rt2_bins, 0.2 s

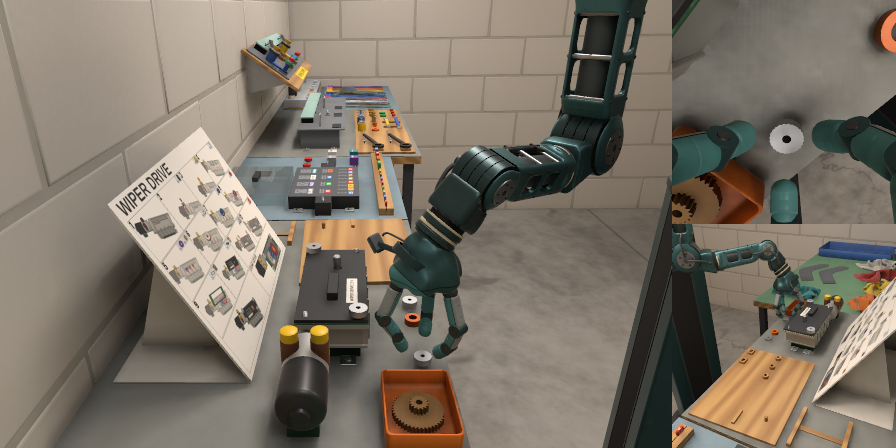R 254 269 893, 0 0 -100, -81 -59 0, 41, tips 0 -29 152, 25 14 153, -25 14 153. Base. Camera 124 873 1329, 36 -85 -39, -92 -39 -2

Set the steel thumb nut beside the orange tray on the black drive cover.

0 128 128 117 128 128 128 185 128 128 128 128 128 128 128 128 128 128 128 128
